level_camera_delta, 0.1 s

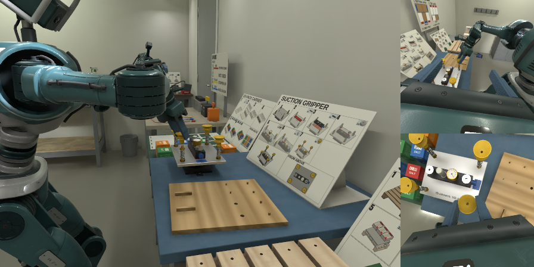R -60 227 844, 36 89 29, 64 -1 -77, 37. L -200 36 1119, 30 22 -93, -95 14 -28, 110. Base. Camera 386, 0 26 97, 100 -1 0

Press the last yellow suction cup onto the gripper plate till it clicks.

R502507502500500500494 L500500500 B500500500
